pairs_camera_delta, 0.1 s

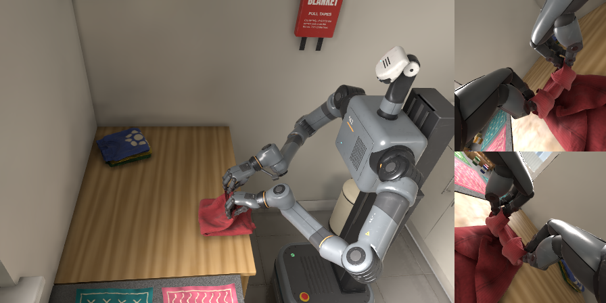R 10 155 1437, -47 70 54, -77 -3 -63, 0, tips 17 35 124, 24 51 125, 6 52 126, -13 47 121. L 18 229 1346, -46 70 54, 86 51 8, 0, tips 15 -36 123, 24 -51 125, 6 -51 126, -13 -48 121. Base. Camera 1156, 8 -76 -65

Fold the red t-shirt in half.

R: position x=+16 y=+12 z=+13 rotation rx=-0.4 ry=-1.9 rz=+2.1 grip=-1 thumb thumb_x=+5 thumb_y=+35 thumb_z=-17 index index_x=-2 index_y=-23 index_z=-11 middle middle_x=+0 middle_y=-12 middle_z=-7 ring ring_x=-1 ring_y=+1 ring_z=+0 | L: position x=+16 y=+13 z=+13 rotation rx=-0.4 ry=-2.1 rz=+2.4 grip=+1 thumb thumb_x=+6 thumb_y=-33 thumb_z=-16 index index_x=-2 index_y=+22 index_z=-11 middle middle_x=+0 middle_y=+11 middle_z=-7 ring ring_x=+0 ring_y=+0 ring_z=+0
